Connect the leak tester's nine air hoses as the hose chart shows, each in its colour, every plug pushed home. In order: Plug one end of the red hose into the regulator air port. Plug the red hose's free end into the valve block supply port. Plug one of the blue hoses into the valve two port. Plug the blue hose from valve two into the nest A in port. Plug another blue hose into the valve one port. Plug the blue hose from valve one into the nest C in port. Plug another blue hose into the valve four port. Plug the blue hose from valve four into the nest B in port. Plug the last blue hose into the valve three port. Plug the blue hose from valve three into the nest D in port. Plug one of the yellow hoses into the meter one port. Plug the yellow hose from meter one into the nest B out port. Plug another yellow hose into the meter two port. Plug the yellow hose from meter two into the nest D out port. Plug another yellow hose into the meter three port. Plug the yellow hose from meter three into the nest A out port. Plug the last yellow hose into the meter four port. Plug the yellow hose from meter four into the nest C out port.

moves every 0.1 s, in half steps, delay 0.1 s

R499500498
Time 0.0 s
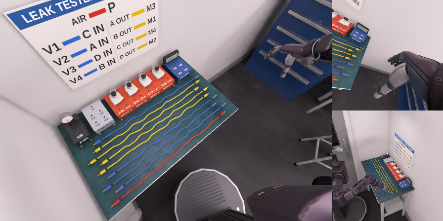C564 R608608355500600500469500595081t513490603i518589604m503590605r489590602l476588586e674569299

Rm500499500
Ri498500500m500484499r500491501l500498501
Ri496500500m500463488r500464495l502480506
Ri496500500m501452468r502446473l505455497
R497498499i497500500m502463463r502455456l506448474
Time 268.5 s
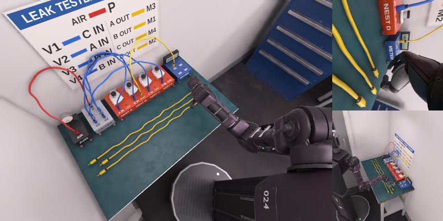C564 R547671375552574543436500577010t514524590i514556592m505537562r492534556l482532550e588641292

R503520501
R504540505
R502548505500502500500e502498505
R501542502
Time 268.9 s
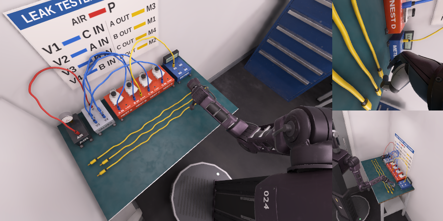C564 R548677376552574543436500577010t514524590i514556592m505537562r492534556l482532550e588641292

R500526500
hold
hold
Rt501500501
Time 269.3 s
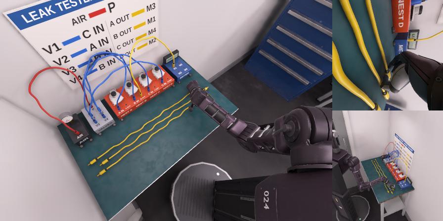C564 R548680376552574542437500577010t514524590i514555592m505537562r492534556l482532550e588641293

hold
Rt501505500i500495500
R499502498i501495500
R499504498
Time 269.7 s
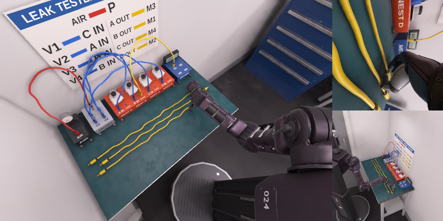C564 R548680376552574542437500577008t514525591i515554592m505537562r492534556l482532550e588641293

Ri501495500
Ri501495500
R501506497
Rt501501499i501496498
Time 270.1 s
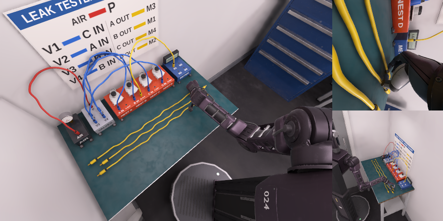C564 R547680376552574543437500577004t514527591i515551592m505537562r492534556l482532550e588641293

Rt502511494i502487493m500500498r500500498l500500498
Rt503519488i504480486m500500497l501500498
Rt504521487i504480486r500500497
Rm500500497l501500498
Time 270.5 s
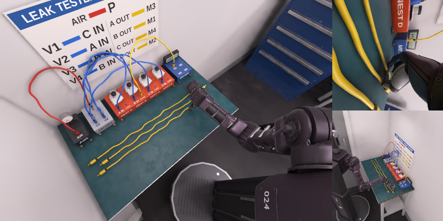C564 R547680376552574543437499577002t514528590i516549591m505537560r492534554l483532549e588641293

Rm500500497r500500498
Rt504522486i504479486r500500498l500500498
Ri505479485m500500497r500500498l500500498
hold
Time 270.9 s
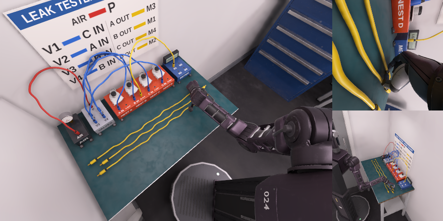C564 R547680376552574543437500577002t514528590i515549591m505537557r492534552l483533547e588641293

Rt504522485i505478485m500500498r500500498l500500498
Rm500500498l501499501
hold
hold
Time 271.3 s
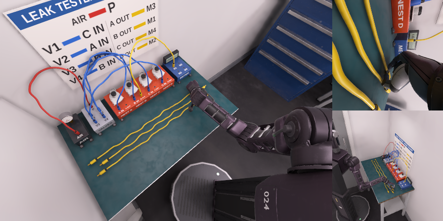C564 R547680376551574543436500577002t513528591i515549592m505537554r492534550l483532546e588641293

hold
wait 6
R502478499
R503450501498504501500
R497434508497516508500
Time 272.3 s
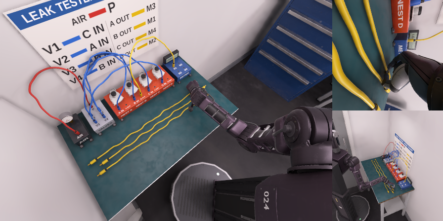C564 R548678376552574542437500577002t513528591i515549593m505537554r492534550l483532546e588641293

R495434513496528511500
R492446517495534513500e439502515
R493456519493534514500e425502508
R493464519494534516500e419498506
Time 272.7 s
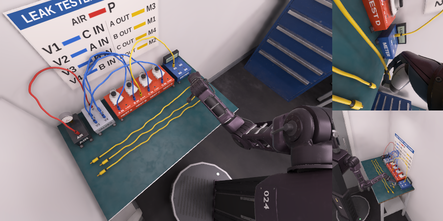C564 R547666379552580529453498588002t513528591i515549593m505537554r492534550l483532546e577642296

R492468517496534515500e419492506
R493472519497532517500e422488507
R494474520498530521500e425484510
R494476520499530522500e430482510
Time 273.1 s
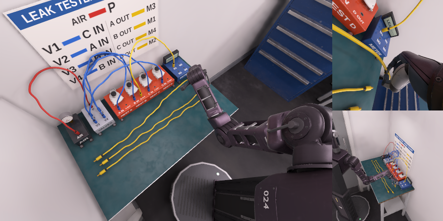C564 R546660382547587516473497596002t513528591i515549593m505537554r492534550l483532546e564640297

R494480520500528524500e434480510
R495482522504528527500e440478508
R495484522504526527500e445476510
R494488520504524527500e459478512
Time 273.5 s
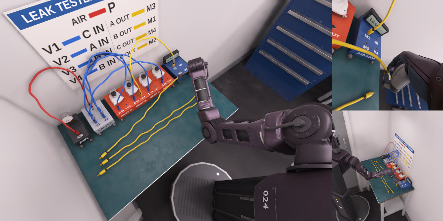C564 R544656387533594507495494600002t513528591i515549593m505537554r492534550l483532546e550636299

R494488520506524528500
R495490522507524530500
R495492522507522530500
R495492522509522529500
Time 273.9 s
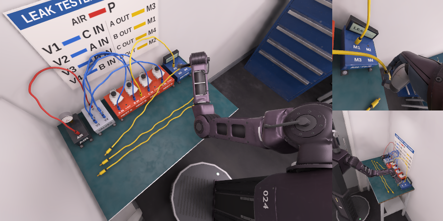C564 R542654392511599506517492598002t513528591i515548593m505537554r492534550l483532546e543631302

R496494520510522531500
R496496520510520531500
R494496520510520531500
R494496520510520531500
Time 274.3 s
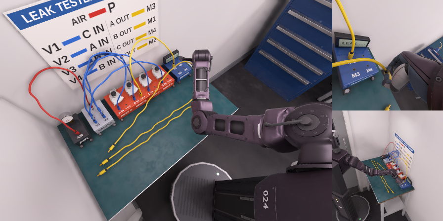C564 R540653397490599513533491594002t513529591i515549593m505537554r492534550l483532546e540629304

R493498519511518533500
R493500519511518533500e502498505
R491502519511516533500e504500505
R490504518512514532500e502498504
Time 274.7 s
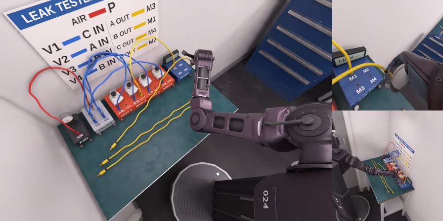C564 R538653401472594521546494589000t512529590i515548593m505537554r492534550l483532546e539628305

R490504518513514534500e497500499
R490508516515512533500e501502497
R487512515515510533500e505506496
R486514513518506534500
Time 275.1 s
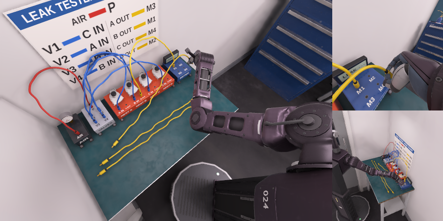C564 R535654406454582533555498583000t511530590i515548593m505537554r492534550l483532546e539628305

R485518511519504533500
R484520509522502529500
R484520509522500529500
R490518507518500525500
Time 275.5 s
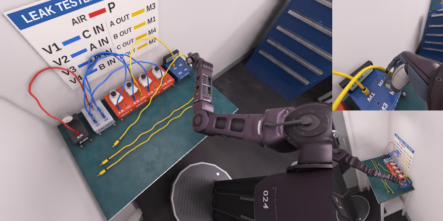C564 R531658410436562546558500581000t511530589i515548593m505537554r492534550l483532546e545632303

R494512505513500518500
R494506501507500510500
hold
R498500496501500502500
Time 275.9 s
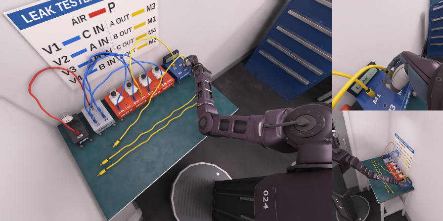C564 R529660411430551550558500581000t511530589i515548593m505537554r492534550l483532546e548634303

hold
hold
hold
R492498506492500502500
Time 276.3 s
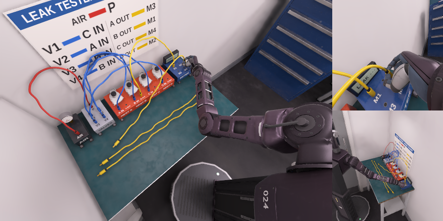C564 R529660411429550550558500581000t511530589i515548593m505537554r492534550l483532546e548634303

R481500511486502504500
R474502516483502506500
R474500516483502506500
R475498513483500506500
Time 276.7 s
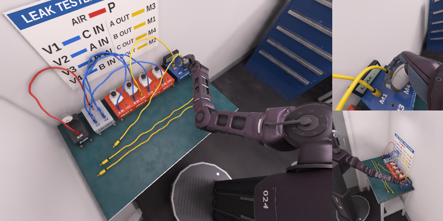C564 R524661414428552545559512580000t510530589i515548593m505537554r492534550l483532546e543628308

R477498513485500505500
R486502508491500504500
R496506502
R501510497
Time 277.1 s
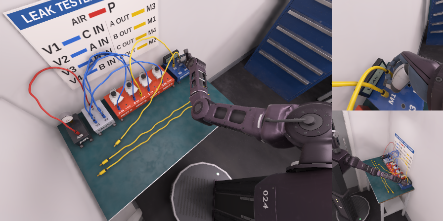C564 R521661416426553542558519579000t510530589i515548593m505537554r492534550l483532546e541625312

R501512497
R501508497
R501506497
hold
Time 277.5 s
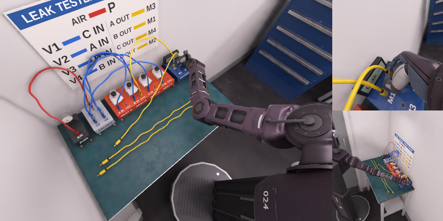C564 R521663416426553542558519579000t511530589i515548593m505537554r492534550l483532546e542625313

hold
R507506497493500490500
R511508495490502483500
R506510495499502483500
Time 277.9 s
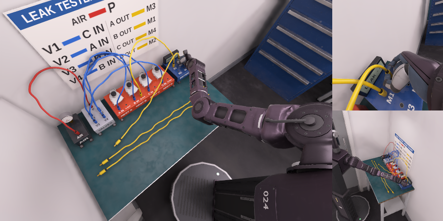C564 R522663416429557540559518578000t511530589i515548593m505537554r492534550l483532546e541625313

R502512495508500488500
R502510495507498492500
R504508494505500496500
R503510497501500497500
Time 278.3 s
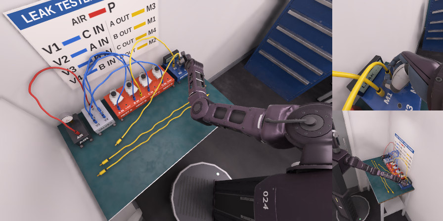C564 R522664416433561543561511579001t512529589i516548593m505537554r492534550l483532546e540625312

hold
hold
hold
hold
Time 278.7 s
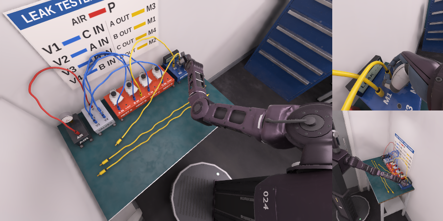C564 R522665416434561543561510579001t513529589i516548593m505537554r492534550l483532546e540624312

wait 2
R502506495t502512494i502488493
Rt501500500i500499500
Rt500498500i500502500
Rt500496500i499504500
